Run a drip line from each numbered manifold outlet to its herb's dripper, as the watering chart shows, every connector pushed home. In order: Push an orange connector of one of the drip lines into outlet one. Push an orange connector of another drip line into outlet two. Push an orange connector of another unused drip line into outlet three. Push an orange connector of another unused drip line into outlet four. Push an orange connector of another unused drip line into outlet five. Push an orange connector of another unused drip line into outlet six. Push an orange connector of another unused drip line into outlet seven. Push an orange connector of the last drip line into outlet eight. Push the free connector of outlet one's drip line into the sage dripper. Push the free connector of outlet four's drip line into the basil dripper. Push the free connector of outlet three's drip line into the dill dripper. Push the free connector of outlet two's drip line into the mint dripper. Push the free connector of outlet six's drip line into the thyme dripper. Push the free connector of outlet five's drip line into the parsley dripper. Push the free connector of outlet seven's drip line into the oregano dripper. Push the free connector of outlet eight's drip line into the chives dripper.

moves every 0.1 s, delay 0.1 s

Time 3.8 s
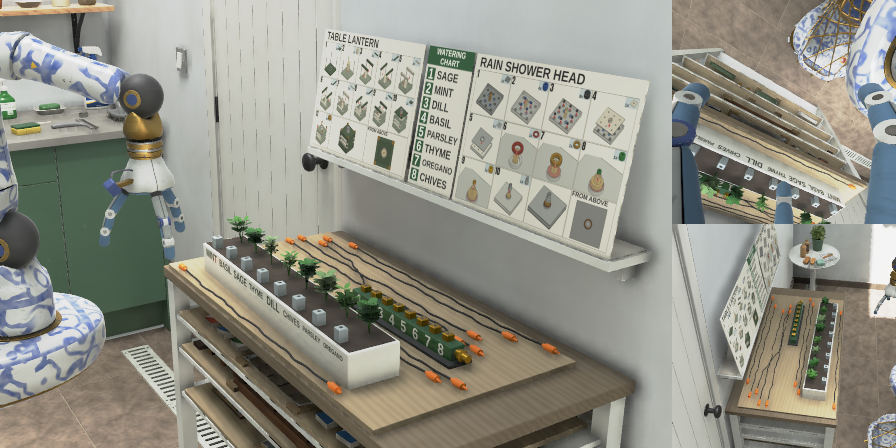C518 R421624616501600500447501584142t500418647i571541647m429541647e343548635

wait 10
R501499500501504499500t500506500i495497500m505497500
R502499499503508499500t500512500i490494500m510494500
R505500497504511499500t500511500i490494500m510494500
R508501496505514498500t500509499i491495499m509495499
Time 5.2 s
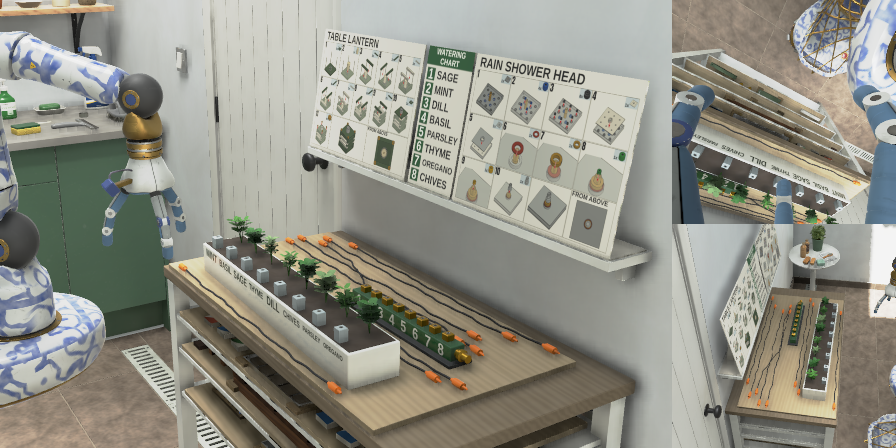C518 R422624616502600501451500587134t500425647i565537647m435538647e343548635

R512504495505515498500t500506500i491495500m509495500
R515507493505515498500t500505500i490495500m510495500
R519509492505515498500t500506500i490494500m510494500
R521511491505515497500t500507500i490494500m510494500
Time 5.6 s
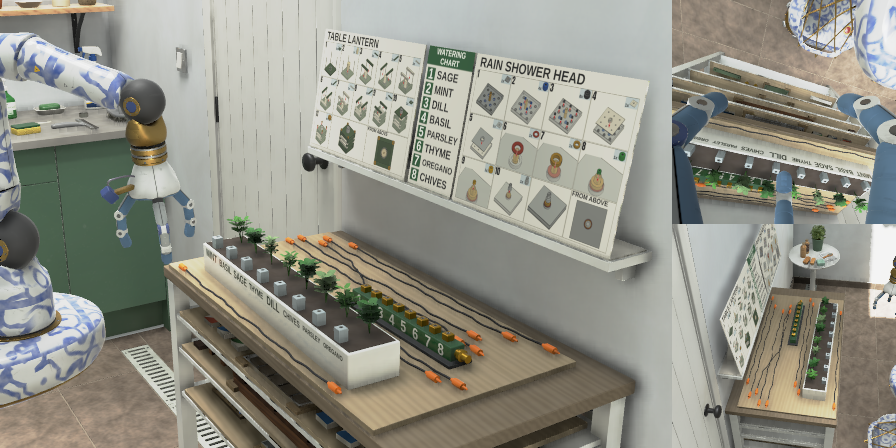C518 R427625614505600508471494595109t500435647i553531647m447531647e348548635

R523514491505515497500t500508500i490494500m510494500
R526516490505514497500t500508500i490494498m510494498
R529517489505514498500t500508500i490494494m510494494
R530519488505515498500t500508500i490494490m510494490
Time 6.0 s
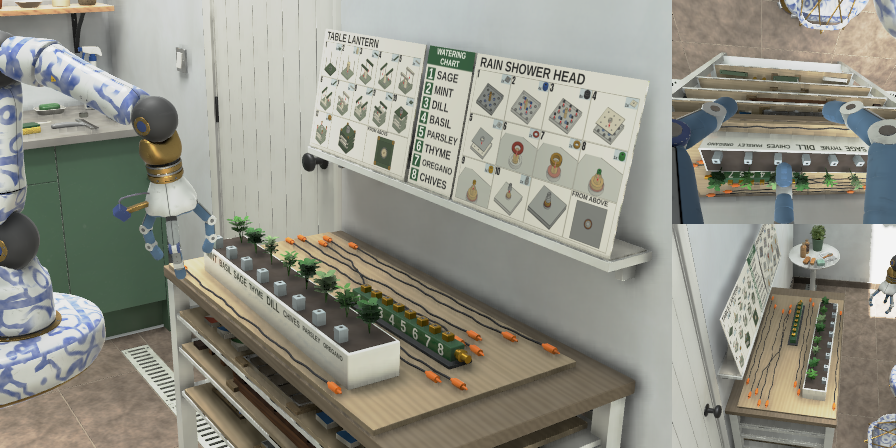C518 R437631610511598514491487599084t500445647i541523646m459523646e358548633

R531520488505515497500t500508500i489494488m511494488
R532521488505515497500t500511495i490494492m510494492
R533523487505515497500t500512491i491495496m509495496
R535525487505516497500t500511488i493496499m507496499
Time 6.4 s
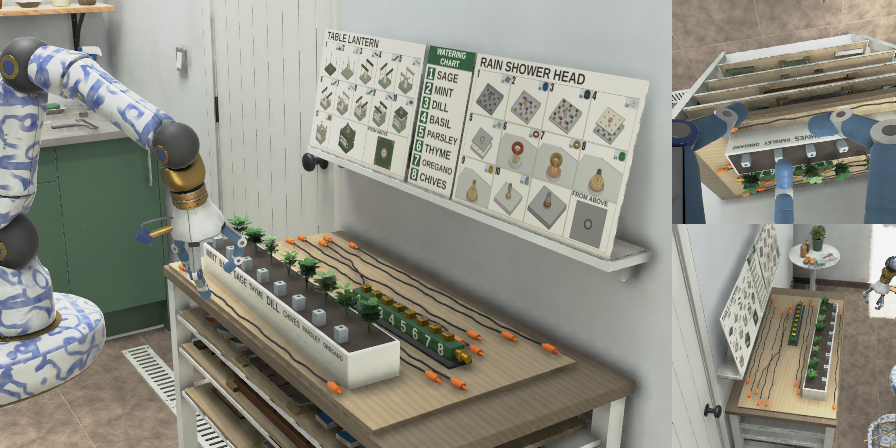C518 R450639605517597519512479597055t500456646i527515634m473515634e372551630

R535525488505516497500t500512490
R534525488505515496500t500509495
R534525489505515496500t500507498
R533526490505515497500t500505500
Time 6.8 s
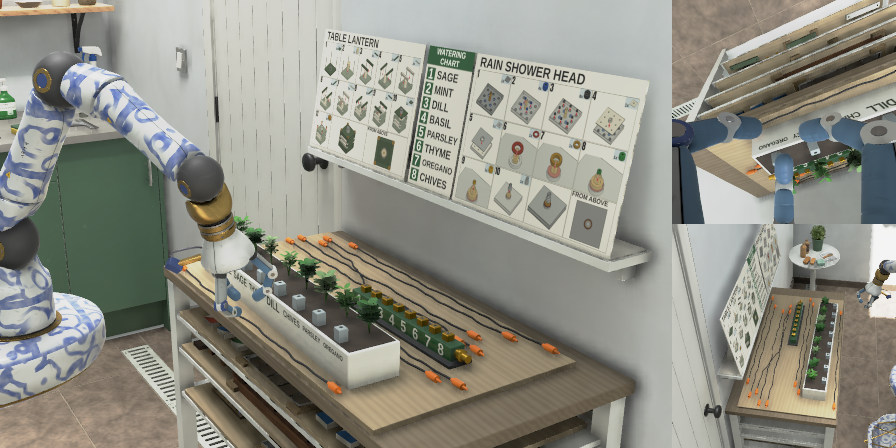C518 R465650600524595522533471590034t500471633i520512633m480512633e387557626

R532526491505515497500t500494502i497499499m503499499
R531525491505515497500t500503500i500500499m500500499
R529524492505515497500i501500500m499500500
R527524494505515497500i501500500m499500500
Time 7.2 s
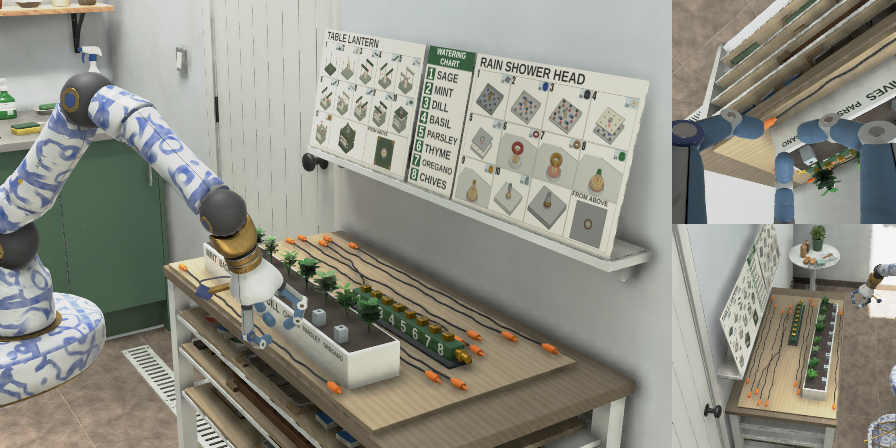C518 R479661596532592523550463578031t500472634i519511632m481511632e399566622

R525524495504515497500
R523523496504515497500
R521522498505516497500
R517521500505515497500
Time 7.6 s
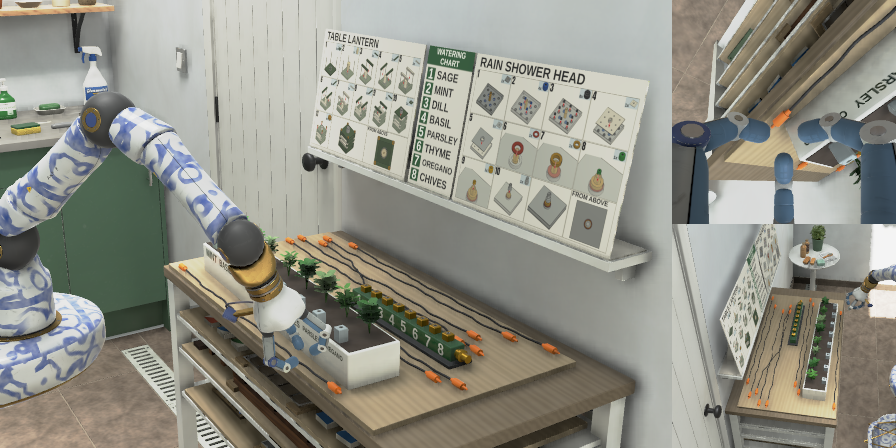C518 R490671593539589521564457563029t500477633i520511632m480511632e407573619

R512516501504513497500
R508511502503510498500
R504506501
R501502501
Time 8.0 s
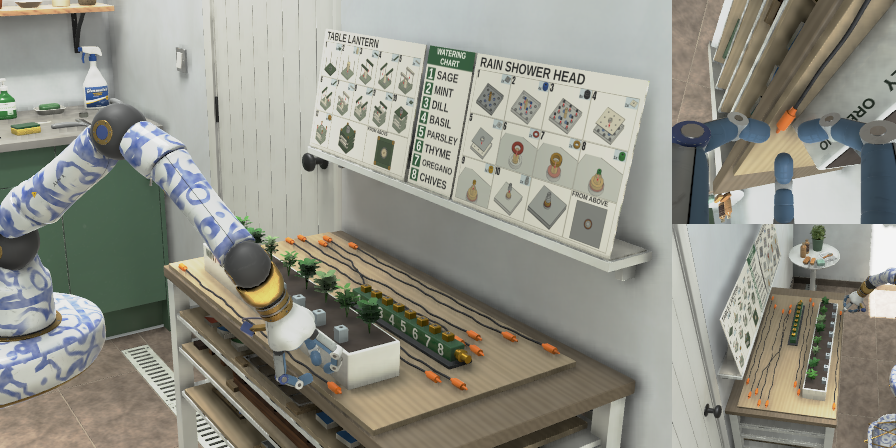C518 R495678593546587519573451547029t500477633i520511632m480511632e410577617

hold
hold
hold
hold
R504507504
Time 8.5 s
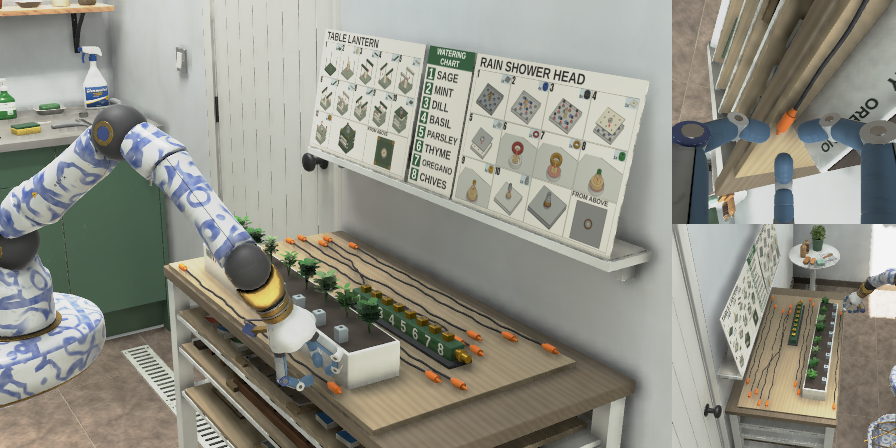C518 R496679593547587519574450546029t500477633i520511632m480511632e411578617

R508514507
R509516506
R506513503500501499500
R502510501
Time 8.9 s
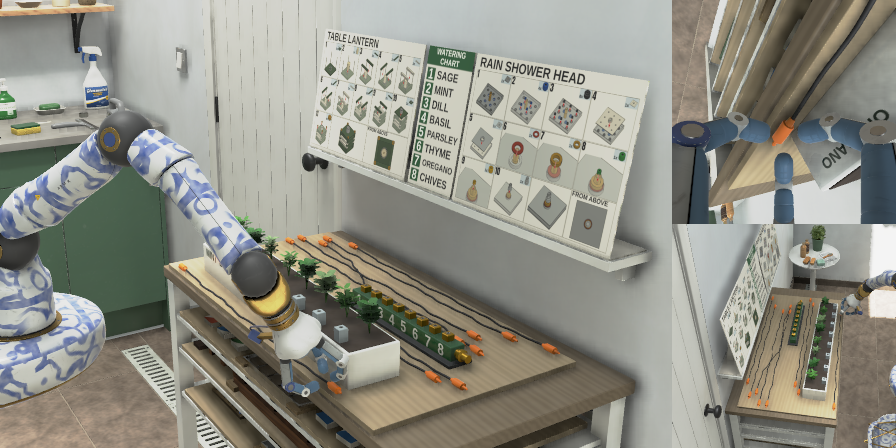C518 R498683595546587519574451546029t500477633i520511632m480511632e413581617

R501506499
R502503496
R505501492
R508500488
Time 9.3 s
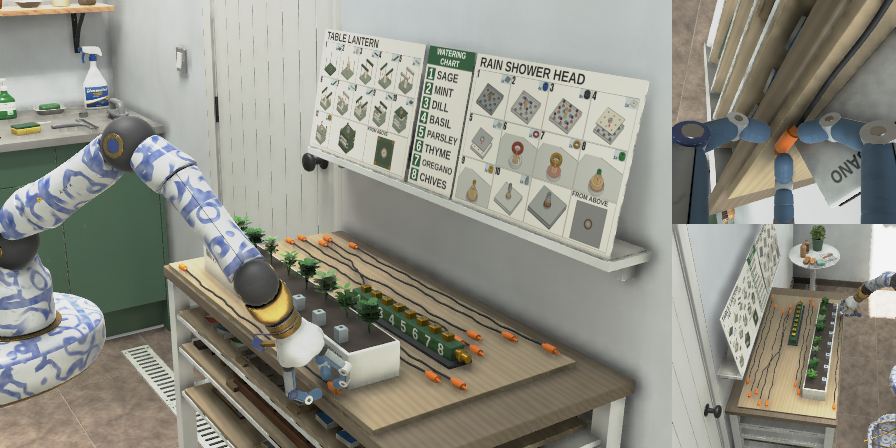C518 R499686595547586518574450546029t500477633i520511632m480511632e414583616

R510500484
R512500481
R513500479
R513500478i500501501
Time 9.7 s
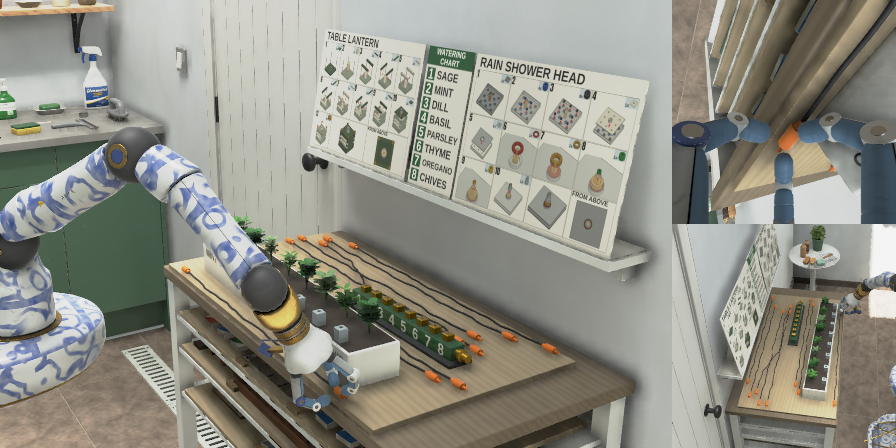C518 R503686589547586519574450546029t500477633i520511632m480511632e417587613

R514500479
R514500481
R514500483i499499500
R513500487
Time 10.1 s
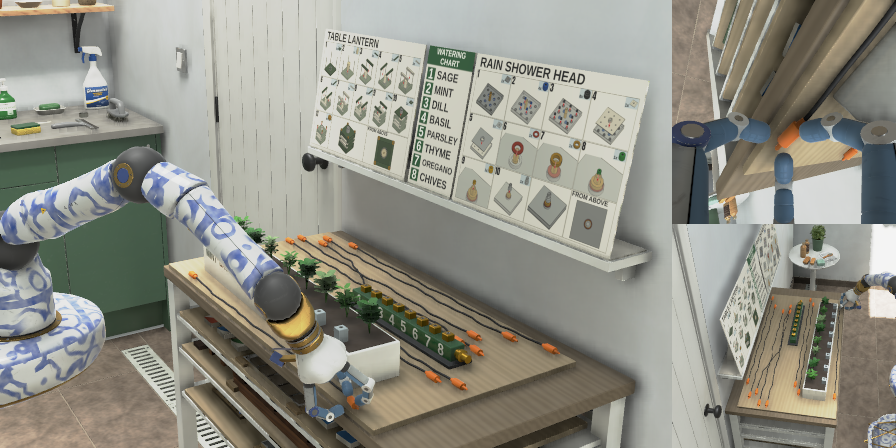C518 R509686580547586519574450546030t500478633i520512633m480511632e420595609

R510499492500500500500
R505495497499500501500
R501488500498500503500
R499481501496500507500
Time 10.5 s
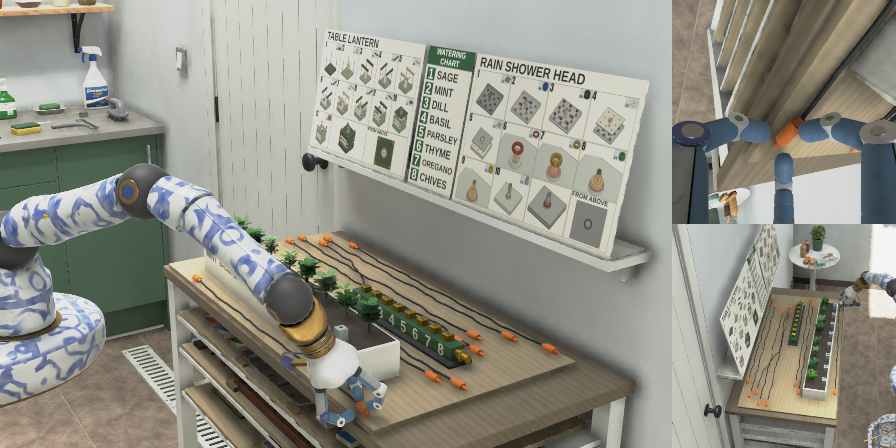C518 R513686576546587518574451546029t500478633i520511633m480511632e422601607

R499477500494500510500
R498480500492500511500
R498486501493500510500
R499494502496500506500
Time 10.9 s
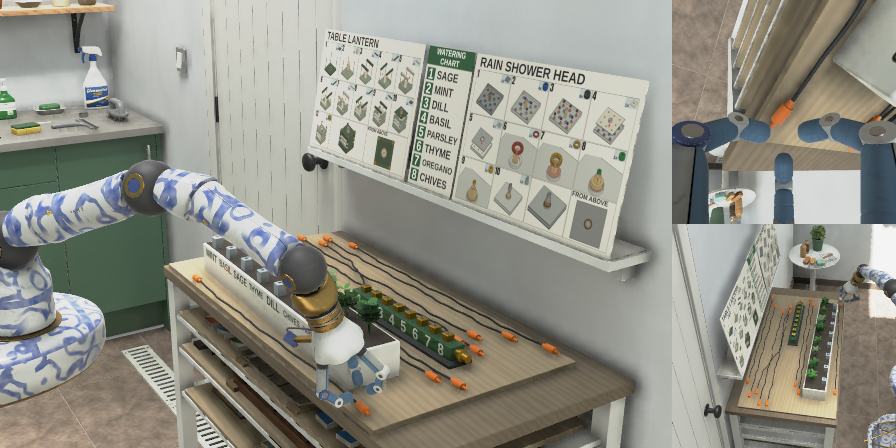C518 R512678576535593511579464549029t500478633i520511633m480511632e423600612

R499499501
hold
R500499500
hold
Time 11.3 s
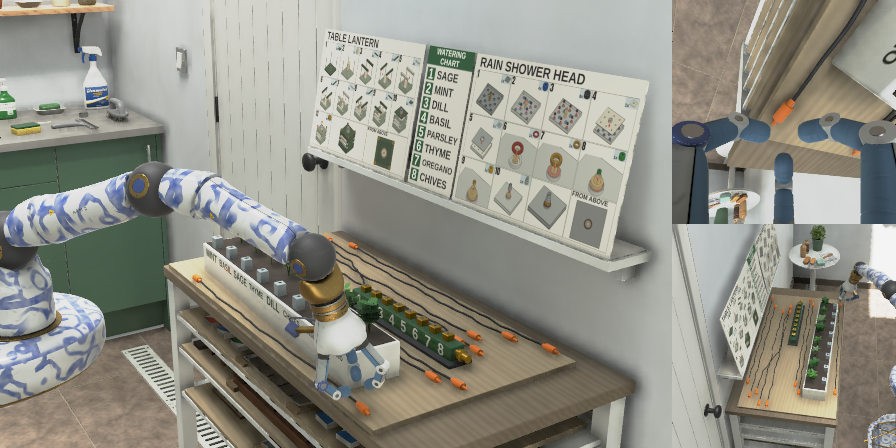C518 R511676576530595508581470550029t500478633i520511633m480511632e424601613

R500500500499501501500
R502499501495503504500
R504497503491505506500
R506497504489506507500
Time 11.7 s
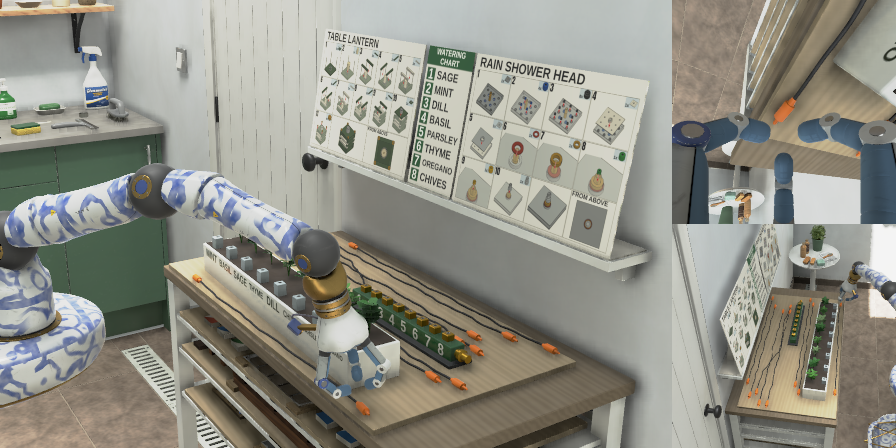C518 R512676577526596503584476549029t500478633i520511633m480511632e425603614

R505497504490507507500
R504498502493505505500
hold
hold
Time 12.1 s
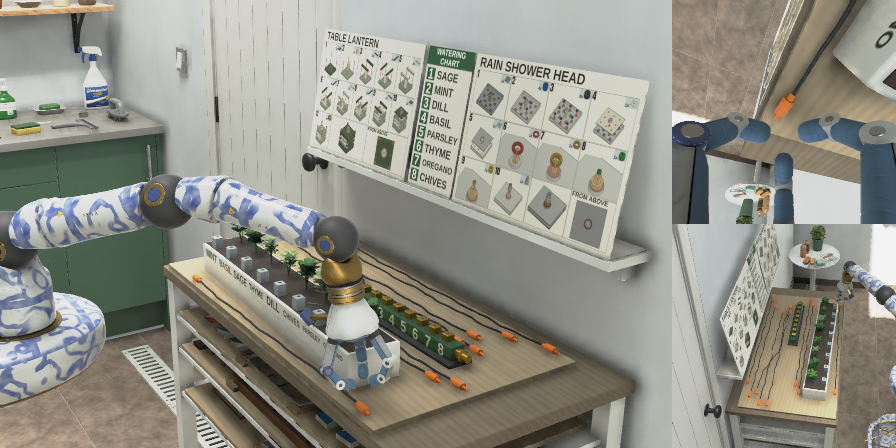C518 R513675577518598489589489545029t500478633i520511633m480511632e428608618

hold
hold
R499500501
B500499500
R498500501
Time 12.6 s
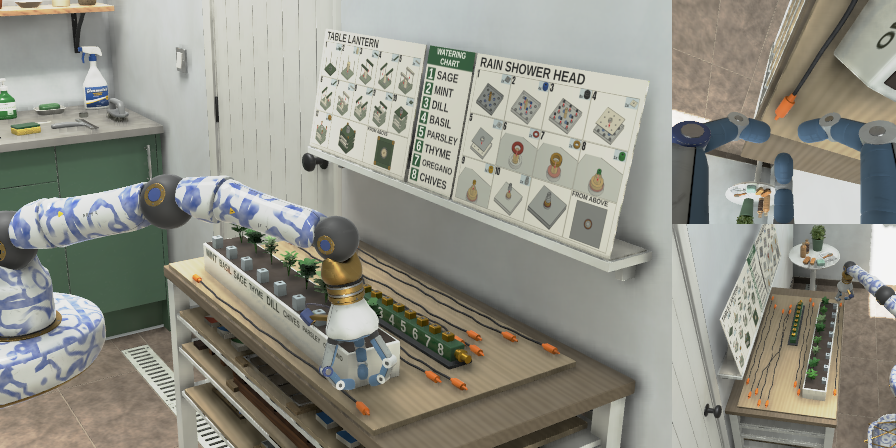C518 R513675578518598489589488545029t500478633i520511633m480511632e428609619

R498500501 B501498500
R497499502 B502497500
R497500502 B502496500
R497500502 B501496500
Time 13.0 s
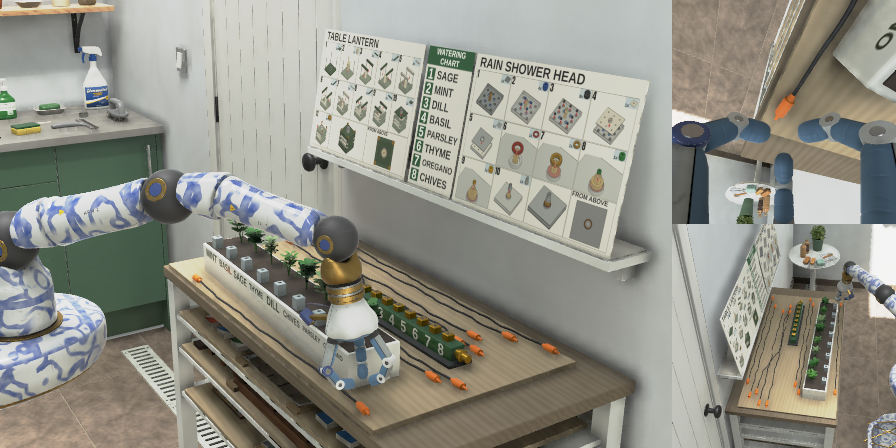C518 R513675578518598489589488545029t500478633i520511633m480511632e429607619

R496499503 B502496500
R495500504 B502495500
R495500504 B502494500
R495499503 B502494500
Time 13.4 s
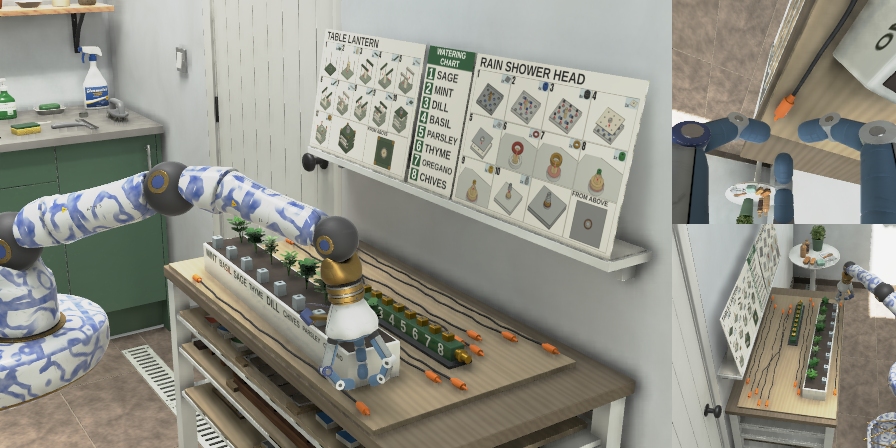C518 R513675578518598489589488545029t500478633i520511633m480511632e430603621

R494499504e499493510 B503494500
R494500506 B504493500
R493500505 B504492500
R492500505 B503492499
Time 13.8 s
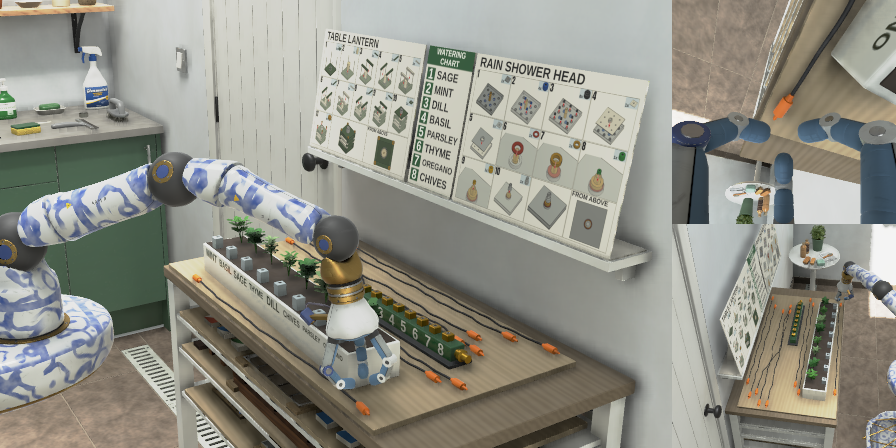C518 R514675578518598489589488545029t500478633i520511633m480511632e432600623

R491499506 B503491500
R491499506 B504490500
R492500506 B505490500
R491500506 B505490500
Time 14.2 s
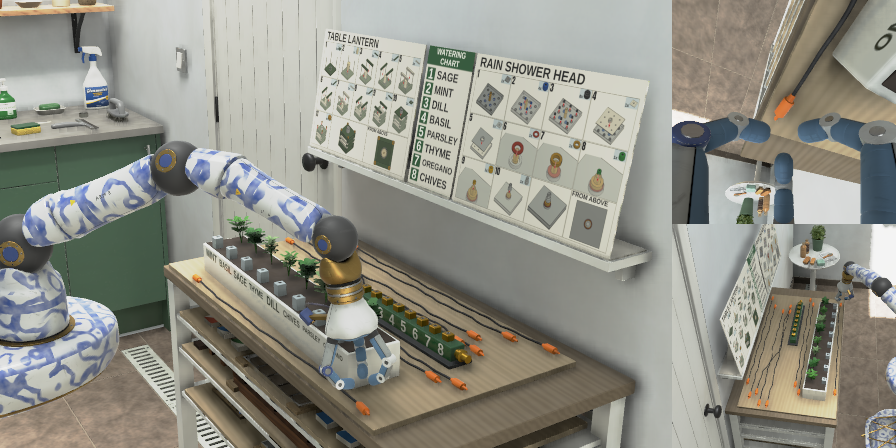C518 R514675577519598489589488545029t500478633i520511633m480511632e433595624

R490499507 B504489500
R490500507 B504489500
R489500507 B505488500
R489499509 B505488499
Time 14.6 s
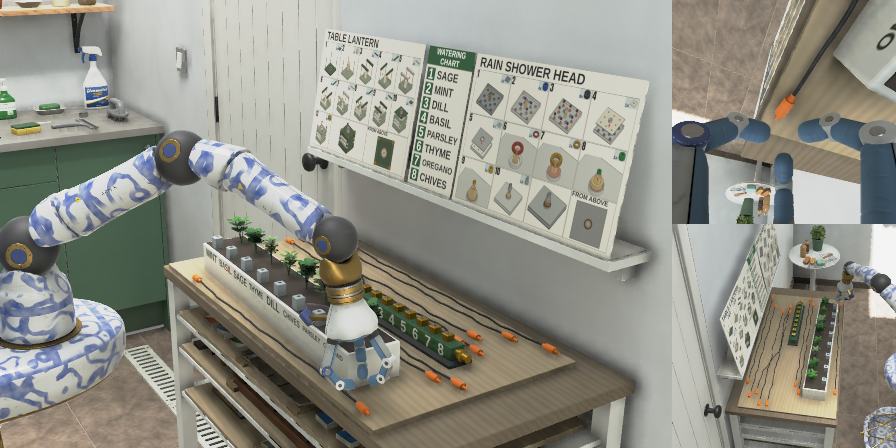C518 R513675577519598489589488545029t500478633i520511633m480511632e435590624

R489500508 B505488499
R488500507 B506487500
R488499509 B506486500
R488500509 B506486500
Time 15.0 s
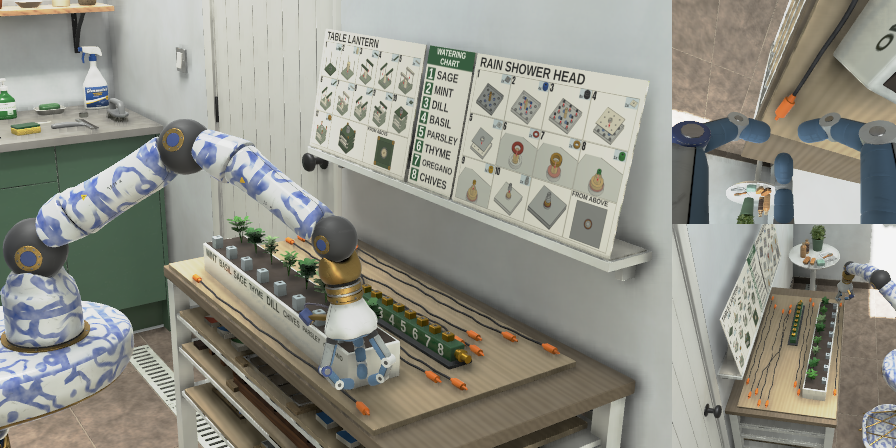C518 R513675578519598489589488545029t500478633i520511633m480511632e437585624

R487500509 B506486500
R487500510 B506486500
R487500509 B506486500
R486499509 B506485500
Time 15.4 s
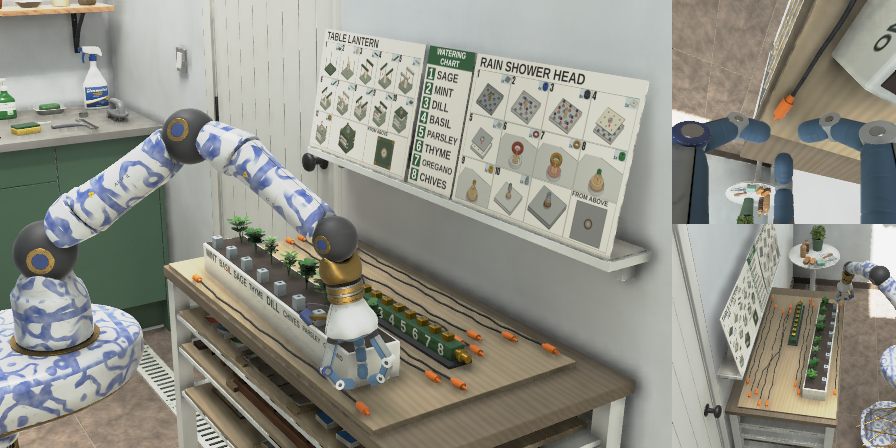C518 R513675578519598489589488544029t500478633i520511633m480511632e439581624

R487499510 B506485500
R487500509 B507484499
R486500510 B507484499
R486500510 B507484500
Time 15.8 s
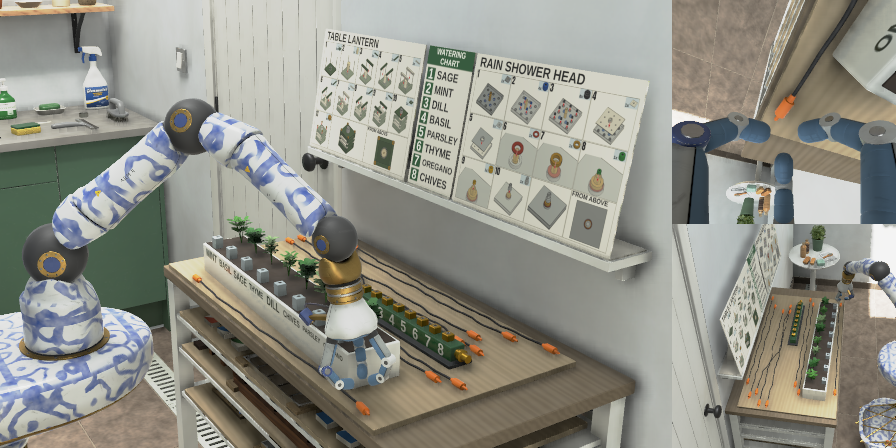C518 R513675577519598489589488544029t500478633i520511633m480511632e440576623

R486499510 B506484500
R485499511 B507484500
R485500510500499501500 B507484500
R486500511e490493509 B507484500
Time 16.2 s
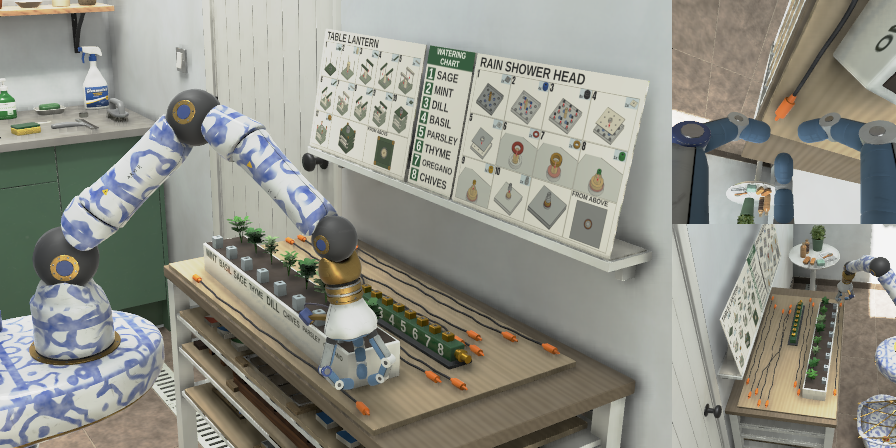C518 R513675577519598489589488544029t500478633i520511633m480511632e442572621

R485500510 B507483500
R485499510 B507483500
R486500511 B507483499
R485500511 B507484499
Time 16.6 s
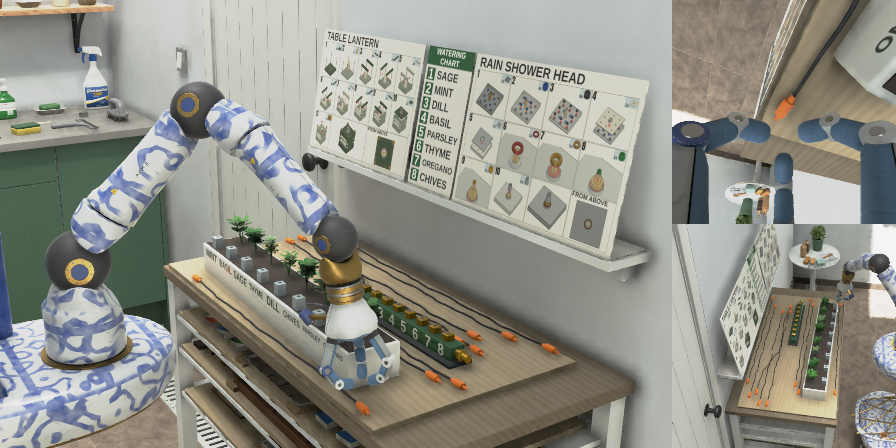C518 R513675577518598489589488545029t500478633i520511633m480511632e444568620

R485500510 B507484500
R485499510 B507483500
R486500510 B507483500
R486500511 B507483500
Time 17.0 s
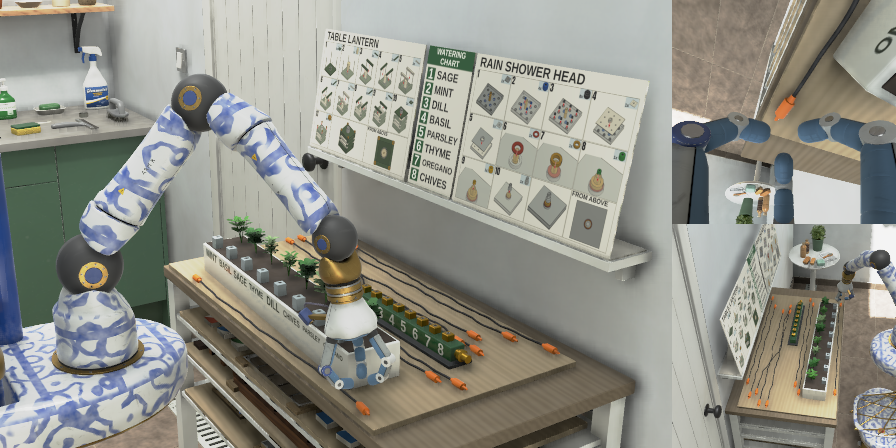C518 R513675577518598489589488545029t500478633i520511633m480511632e445565617

R485500511 B507484500
R485500510 B507484500
R485500510 B507483500
R486499511 B507483500
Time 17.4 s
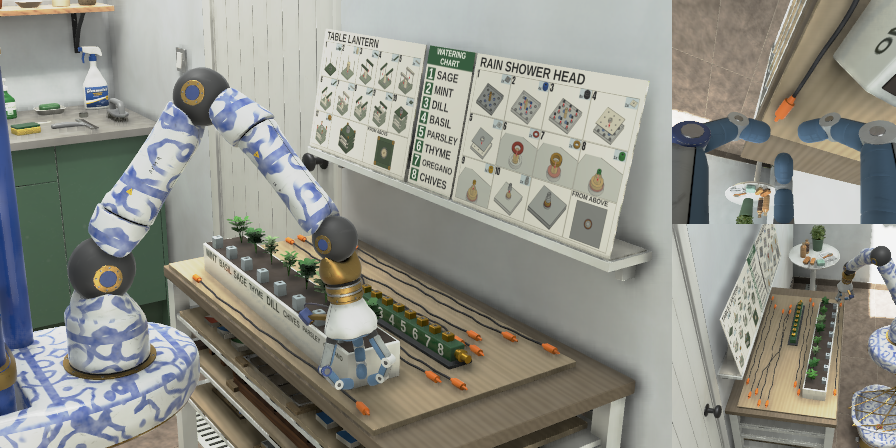C518 R513675578518598489589488545029t500478633i520511633m480511632e446562614

R486500510 B507484499
R486500510 B507485499
R486500510 B506484500
R487500509 B506484500
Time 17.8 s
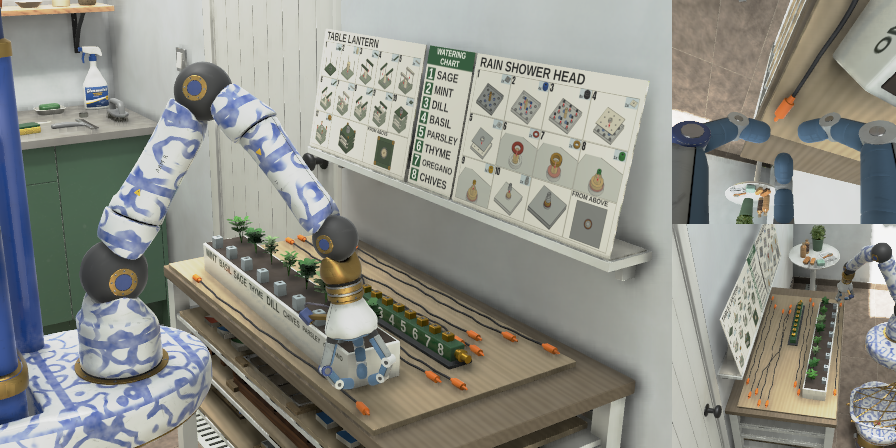C518 R513675578518598489589488545029t500478633i520511633m480511632e447559611

R487500508 B506485500
R486500510 B507486500
R486499510 B507485500
R488499509e489496505 B506485500
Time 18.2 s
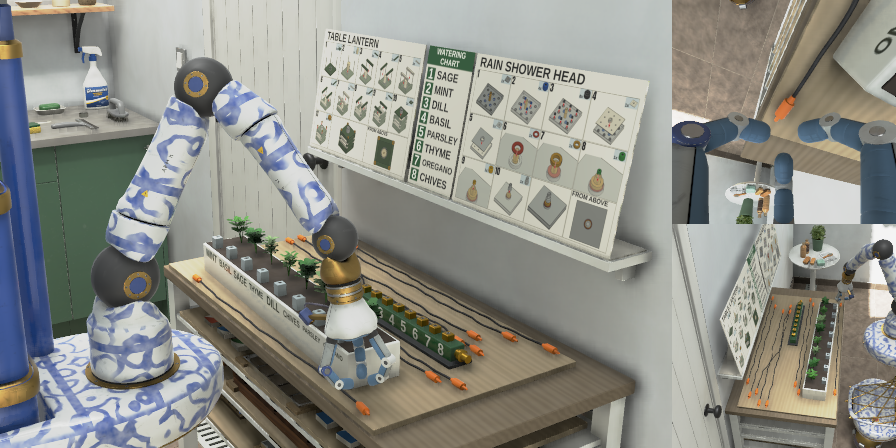C518 R513675578518598489589488545029t500478633i520511633m480511632e448557607

R488500508 B505486500
R488500509 B506487499
R488500508 B506487499
R489500508 B505487500
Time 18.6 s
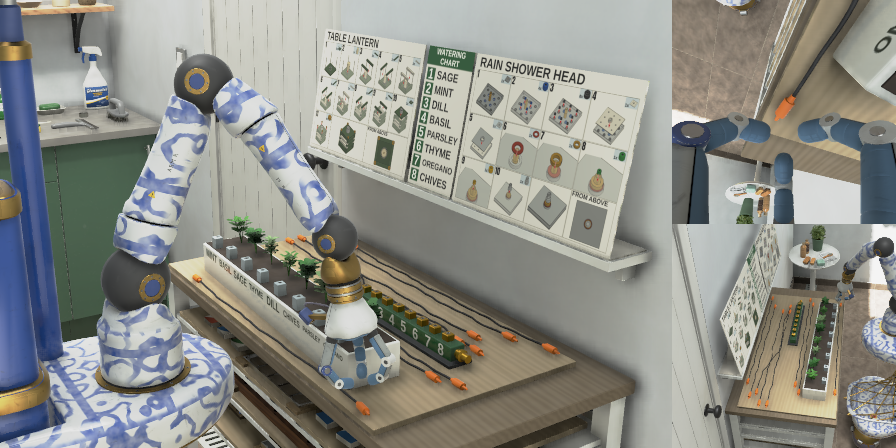C518 R513675577518598489589488545029t500478633i520511633m480511632e449555605

R489500508 B505487500
R489500508 B505488500
R490500507 B505488500
R489500507 B505489500
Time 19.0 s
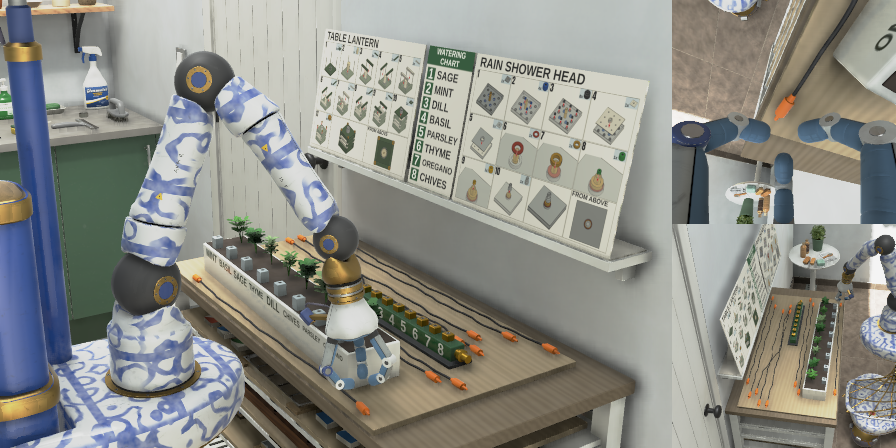C518 R513675577518598489589488545029t500478633i520511633m480511632e450554601

R491500506 B505489500
R491500507 B504490500
R492499506 B504490500
R491499505 B504491500
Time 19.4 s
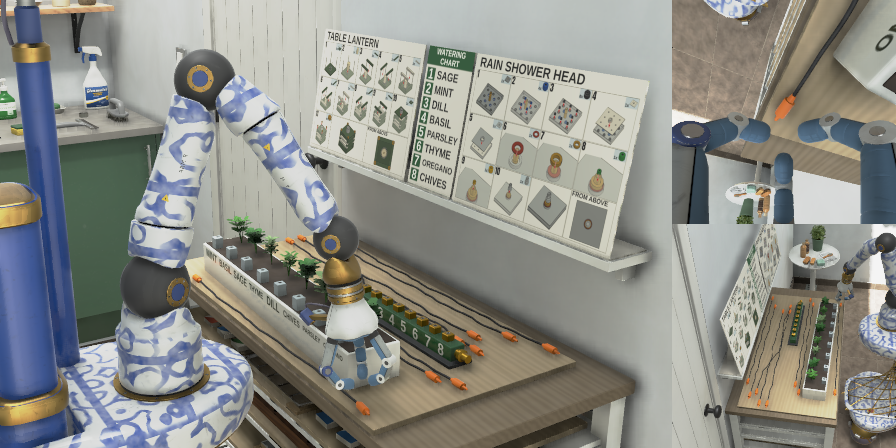C518 R513675577518598489589488545029t500478633i520511633m480511632e450552598

R492500505 B504491500
R493500505 B504492500
R493500505 B503492500
R493500505 B503493499
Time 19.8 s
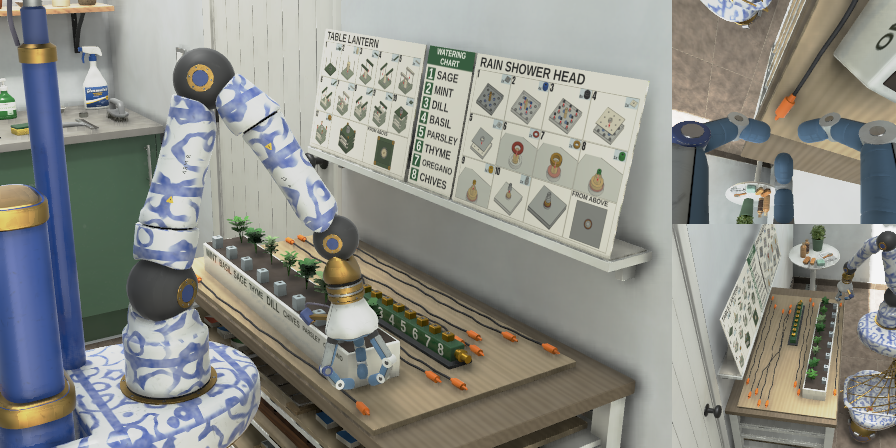C518 R514675577518598489589488545029t500478633i520511633m480511632e450552595

R494500504 B503493500
R495500504 B503494500
R495500504 B502494500
R495499503 B502495500
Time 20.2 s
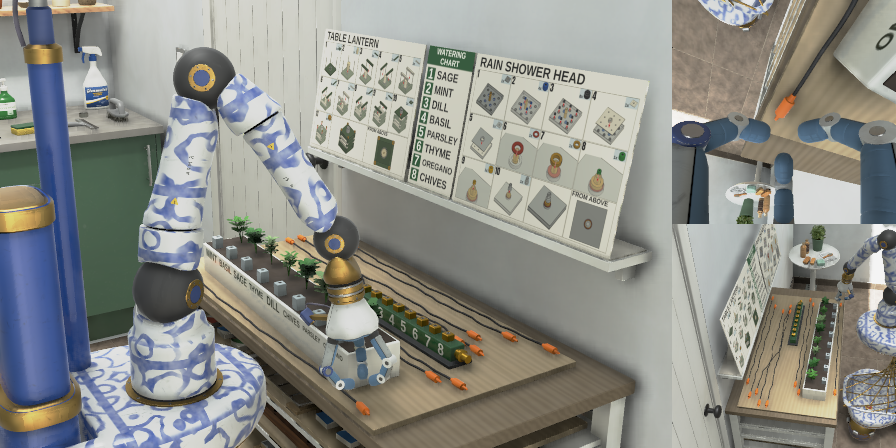C518 R514675577518598489589488544029t500478633i520511633m480511632e451551593

R496499502 B502496500
R497500502 B502496500
R498500502 B501497500
R498500501 B501497500
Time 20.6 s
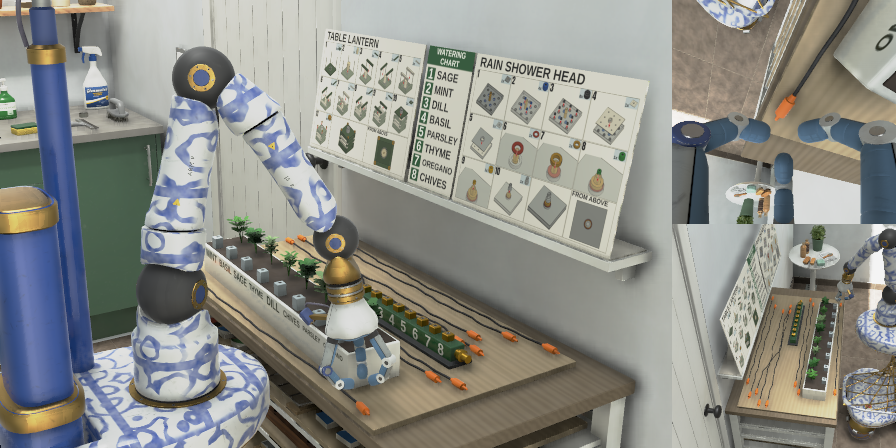C518 R514675577518598489589488544029t500478633i520511633m480511632e451551590

R498500502
R499500501 B501499500
hold
hold
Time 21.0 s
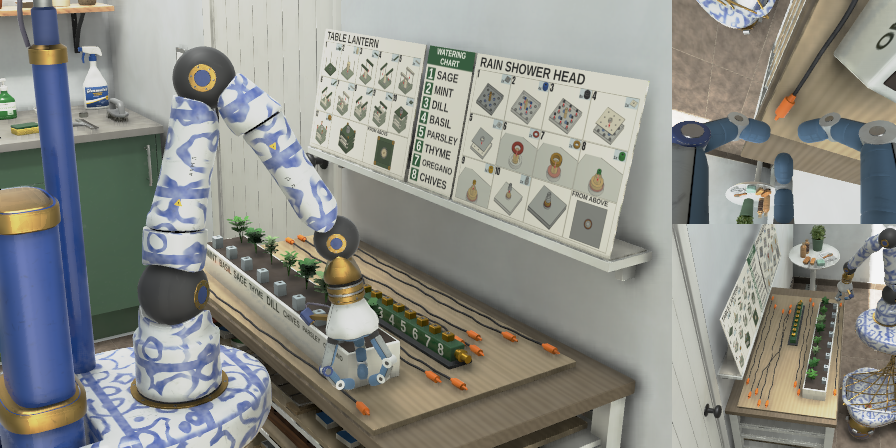C518 R514675577518598489589488545029t500478633i520511633m480511632e451550590

hold
R502509502501500504500
R504519504502499508500
R505525504503499510500
R503524504503499510500
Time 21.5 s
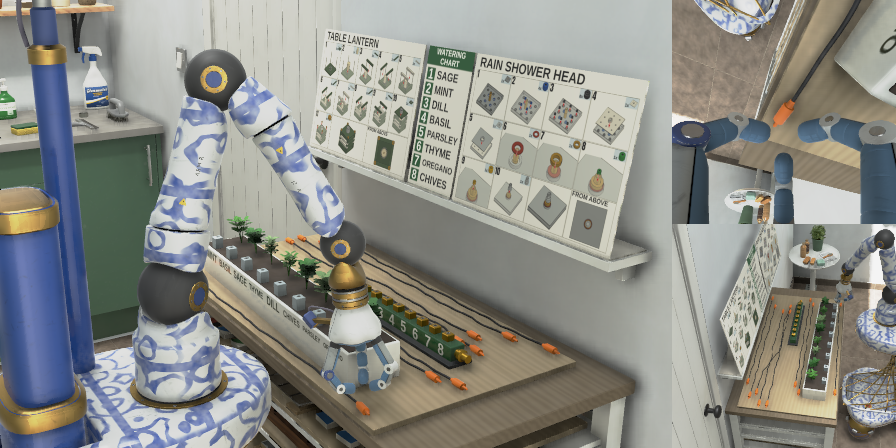C518 R514679578512599490589493545029t500478633i520511633m480511632e457553594

R501518503502499507500
R501512501
R500507500501500500500
R499505500
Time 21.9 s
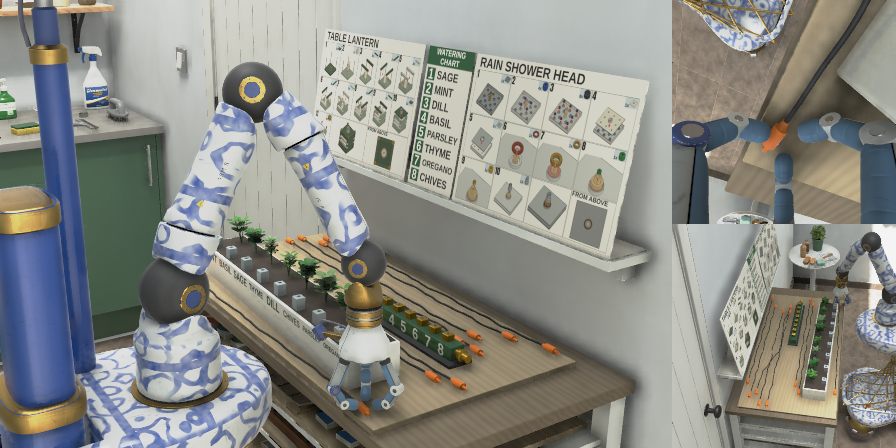C518 R515687579502600493589501546029t500478633i520511633m480511632e469558598

R500503500
hold
hold
R500500499t500503500i498499501m502499501
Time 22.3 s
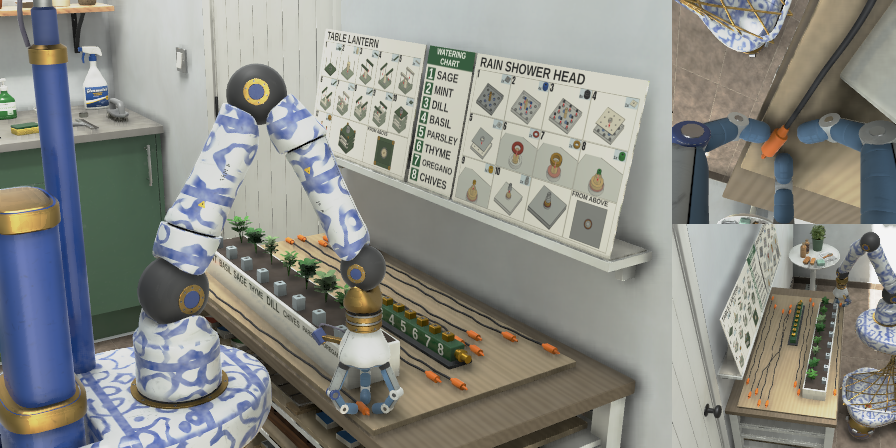C518 R515689580503600494589500546029t500478633i519511632m480511632e470558598

R500499499t500505500i496498500m504498500
Ri496498500m504498500
Rt500504500i496497500m505497500
R500500500t500504500i496498500m504498500
